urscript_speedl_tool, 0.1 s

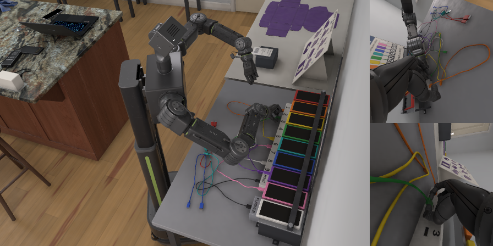R 336 1350 1310, 66 74 -14, 33 -12 94, 5, tips 16 26 91, 20 49 92, 5 38 53, -8 37 47, -18 35 43. L 217 1229 1473, 34 94 -5, 14 0 99, 15, tips 14 -20 91, 14 -59 92, 6 -37 62, -8 -34 56, -17 -33 50. Base. Camera 1370, -8 71 70, 99 11 0

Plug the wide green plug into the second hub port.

speedl(in_tool([-0.010, 0.015, -0.013, 0.27, 0.15, 0.10]), a=5) # right
rq_move(255) # right
set_thumb([0.000, 0.000, 0.000]) # right
set_index([0.000, 0.000, 0.000]) # right
set_middle([0.000, 0.000, 0.000]) # right
set_ring([0.000, 0.000, 0.000]) # right
set_little([0.000, 0.000, 0.000]) # right
speedl(in_tool([0.001, 0.005, 0.001, 0.00, 0.00, 0.00]), a=5) # left
rq_move(207) # left
set_thumb([0.000, 0.000, 0.000]) # left
set_index([0.000, 0.000, 0.000]) # left
set_middle([0.000, 0.000, 0.000]) # left
set_ring([0.000, 0.000, 0.000]) # left
set_little([0.000, 0.000, 0.000]) # left
set_base([0.000, 0.000, 0.00])
